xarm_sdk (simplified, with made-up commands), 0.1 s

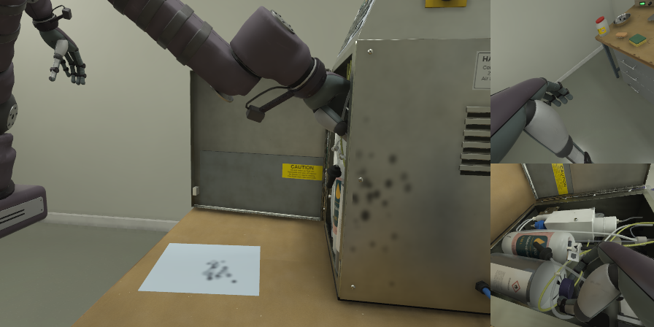R 86 -895 230, -15 -70 -69, 98 -22 0, 16, tips 17 18 139, 14 63 141, 7 35 73, -9 33 65, -23 33 58. L 482 -79 370, 0 0 -100, -100 0 0, 114, tips 15 24 137, 21 -109 141, 4 -109 141, -13 -110 136, -28 -111 118. Camera -512 -779 309, 97 15 -17, 16 -99 2
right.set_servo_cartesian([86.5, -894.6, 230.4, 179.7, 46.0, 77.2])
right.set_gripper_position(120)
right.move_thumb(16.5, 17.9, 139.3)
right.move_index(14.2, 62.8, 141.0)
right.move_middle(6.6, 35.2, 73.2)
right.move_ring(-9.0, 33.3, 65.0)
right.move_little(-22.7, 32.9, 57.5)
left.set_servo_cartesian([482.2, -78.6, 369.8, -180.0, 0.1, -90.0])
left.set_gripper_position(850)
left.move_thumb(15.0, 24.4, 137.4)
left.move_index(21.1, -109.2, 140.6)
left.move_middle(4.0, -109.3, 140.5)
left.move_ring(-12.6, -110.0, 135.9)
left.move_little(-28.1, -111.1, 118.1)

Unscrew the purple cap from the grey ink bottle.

right.set_servo_cartesian([85.7, -896.9, 226.3, 179.6, 46.1, 77.4])
right.set_gripper_position(193)
right.move_thumb(14.5, 11.9, 139.3)
right.move_index(15.2, 71.9, 140.0)
right.move_middle(6.6, 35.2, 79.6)
right.move_ring(-8.9, 32.3, 70.0)
right.move_little(-22.7, 31.9, 62.5)
left.set_servo_cartesian([482.1, -80.1, 369.7, -180.0, 0.1, -90.0])
